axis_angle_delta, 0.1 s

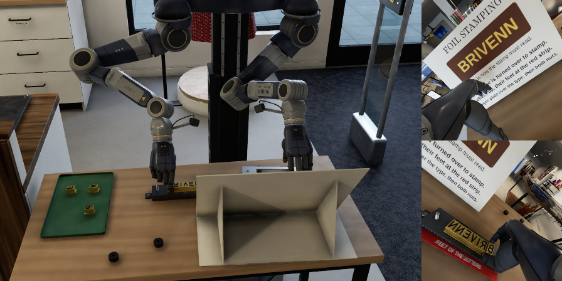R 421 -241 42, 1 0 -100, 100 2 1, 11, tips 15 28 124, 15 63 125, 6 45 63, -10 42 56, -22 42 51. L 471 116 110, 0 -1 -100, -100 0 0, 96, tips 15 12 123, 21 -106 124, 4 -106 125, -13 -107 122, -28 -104 102. Base. Camera 1561 -200 927, -84 6 -54, 8 100 -1

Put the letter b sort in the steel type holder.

right position: 0.0 0.0 -0.2; gripper: 0.0; thumb: 0.1 1.4 -0.4; index: 0.2 -1.4 -0.4; middle: 0.0 0.0 0.0; ring: 0.0 -0.1 0.0; little: 0.0 0.0 0.1
left position: 0.0 0.0 0.0
